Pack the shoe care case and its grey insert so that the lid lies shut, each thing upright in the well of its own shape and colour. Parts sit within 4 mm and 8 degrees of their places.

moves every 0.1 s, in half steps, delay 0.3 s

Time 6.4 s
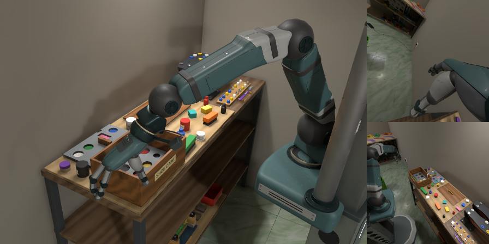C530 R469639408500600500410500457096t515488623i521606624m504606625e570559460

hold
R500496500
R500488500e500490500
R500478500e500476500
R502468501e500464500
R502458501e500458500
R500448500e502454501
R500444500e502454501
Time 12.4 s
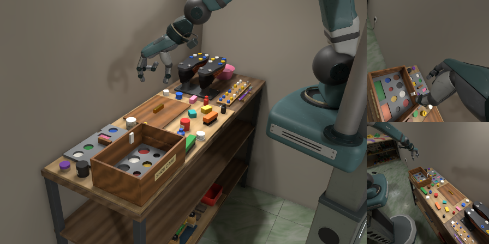C530 R482603492498600507400498505034t515513625i515581625m506543574e584500481

R515592596503516500500
R513602585503514500500
R512608574503512500500
R510614563503510500500
R507620553502510501500
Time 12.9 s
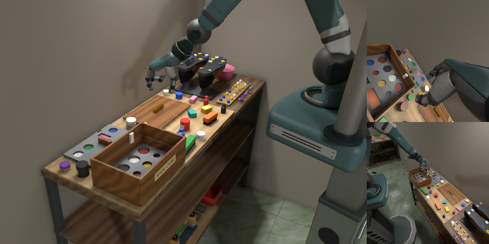C530 R486624518500600509402498522034t515513625i515581625m506543574e572505490

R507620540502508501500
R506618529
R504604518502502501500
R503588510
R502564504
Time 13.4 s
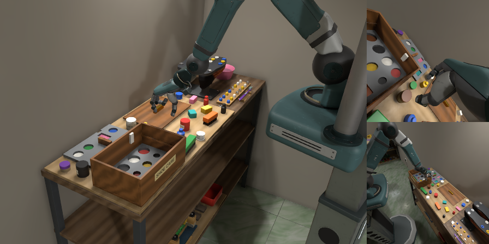C530 R488654531501599510405498530034t515513625i515581625m506543574e553521503

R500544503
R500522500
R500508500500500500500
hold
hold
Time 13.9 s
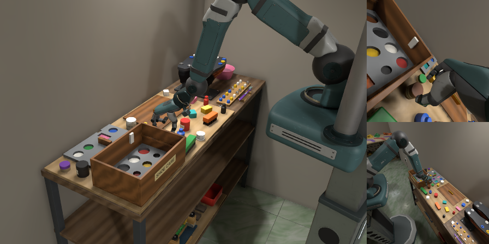C530 R488672533501599511405498531034t515513625i515581625m506543574e543536510

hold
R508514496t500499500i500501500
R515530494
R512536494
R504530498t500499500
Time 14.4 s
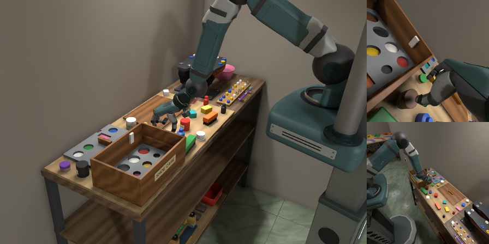C530 R488673533501599511405498530034t515513625i515581625m506543574e542537510

R503530500
hold
hold
hold
Rt500499501
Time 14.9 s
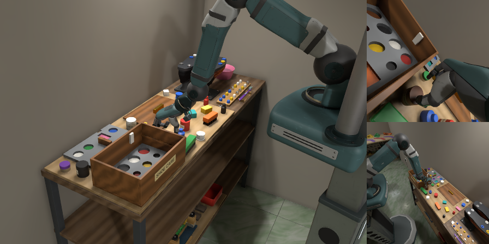C530 R490676532502599510405499531035t515513624i515582625m506543574e541540511

hold
Rt500498501
hold
R502524497
R502512497
R502496497502500507500
R502478497
R501462498
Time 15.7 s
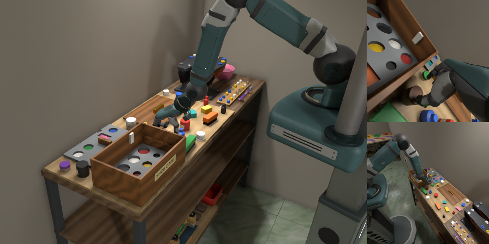C530 R490676532503599510405500531035t515513624i515582625m506543574e541540511

R501460498t500501500
R500472500
R498486499
hold
hold
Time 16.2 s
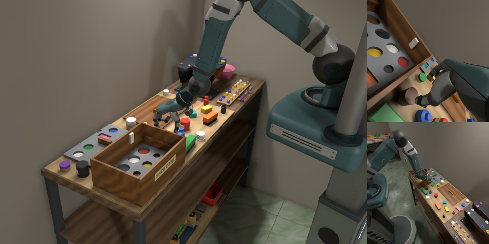C530 R491670532501599511405497531037t515511625i515582625m506543574e544535509

hold
hold
R512512494
R524522488
R525524486500498500500
R518518489
